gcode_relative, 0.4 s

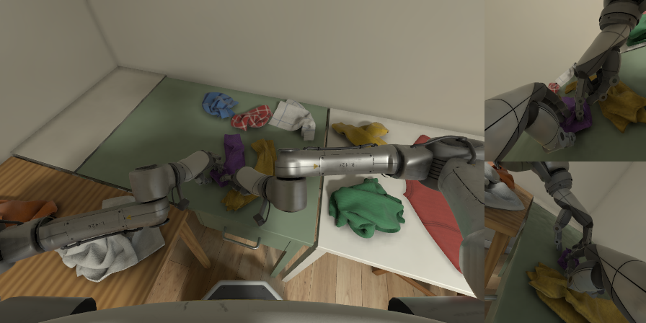R 456 10 782, 17 17 -97, 69 68 24, 0, tips 27 86 102, 31 119 132, 5 43 70, -11 41 64. L 502 95 811, 26 -22 -94, -71 61 -34, 28, tips 15 -28 134, 24 -73 135, 6 -73 135, -12 -73 131. Base. Head 0 53. Camera 128 0 1389, 60 0 -80, 0 -100 0

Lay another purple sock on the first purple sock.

T1 M100 (index) 0.5 0.0 -1.1
T2 G91 G1 X0.3 Y-0.5 Z-7.0
T2 M100 (index) 1.0 1.0 0.0
T2 M100 (middle) 0.0 -0.1 1.0
